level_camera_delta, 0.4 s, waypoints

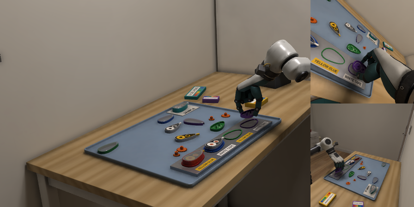R 272 482 1312, 0 100 0, -77 0 64, 21, tips 15 23 124, 15 73 125, 7 45 64, -10 41 58, -21 42 52. Base. Camera 546, -2 31 95, 100 8 0

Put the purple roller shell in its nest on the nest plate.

R500507501500500500485t501507499i500494499m500500500r501499501l501500500 B499500500
